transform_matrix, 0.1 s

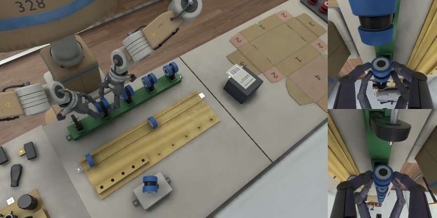R 279 -18 79, 1 51 -86, -100 -1 -2, 47, tips 0 -31 145, 0 33 146. L 280 22 77, 1 -40 -92, 100 0 1, 47, tips 0 30 146, 0 -34 147. Base. Camera 746 -135 942, -33 34 -88, 58 81 9
right matrix: 0.014 -1.000 0.011 0.279 -0.863 -0.006 0.506 -0.018 -0.506 -0.017 -0.863 0.079; gripper: 0.047; thumb: 0.000 -0.031 0.145; index: 0.000 0.033 0.146
left matrix: 0.004 1.000 0.013 0.280 0.918 0.001 -0.396 0.022 -0.396 0.013 -0.918 0.077; gripper: 0.047; thumb: 0.000 0.030 0.146; index: 0.000 -0.034 0.147
base: 0.000 0.000 0.000

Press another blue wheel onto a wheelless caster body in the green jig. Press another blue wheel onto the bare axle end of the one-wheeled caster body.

right matrix: 0.013 -1.000 0.011 0.279 -0.863 -0.005 0.506 -0.018 -0.505 -0.016 -0.863 0.081; gripper: 0.072; thumb: 0.000 -0.044 0.145; index: 0.000 0.045 0.146
left matrix: 0.004 1.000 0.013 0.280 0.918 0.002 -0.396 0.022 -0.396 0.013 -0.918 0.079; gripper: 0.074; thumb: 0.000 0.045 0.146; index: 0.000 -0.047 0.147
